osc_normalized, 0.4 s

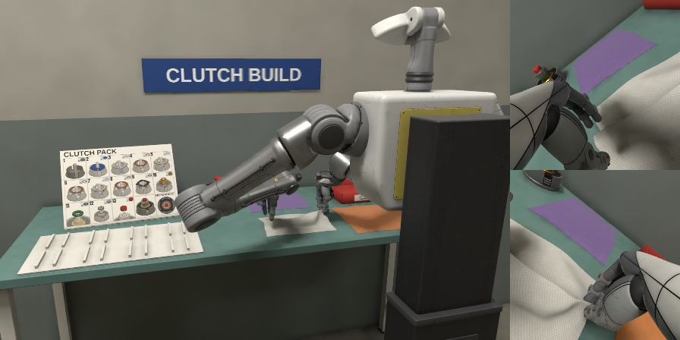R 477 55 52, -1 0 -100, 100 0 -1, 1, tips 17 42 134, 26 59 136, 7 60 136, -11 47 60. L 476 266 53, 1 0 -100, -100 0 -1, 46, tips 13 -20 134, 26 -82 135, 7 -82 135, -11 -44 71. Base. Camera -825 635 564, 94 -23 -25, -24 -97 0

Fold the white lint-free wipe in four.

[0.000, 0.000, 0.000, 0.000, 0.000, 0.000, 1.00, 0.000, 0.000, 0.000, 0.000, 0.000, 0.000, 0.000, 0.000, 0.000, 0.000, 0.000, 0.000, 0.012, -0.021, -0.030, 0.000, 0.000, 0.000, 0.12, 0.000, 0.000, 0.000, 0.000, 0.000, 0.000, 0.000, 0.000, 0.000, 0.000, 0.000, 0.000, 0.000, 0.000, 0.000]
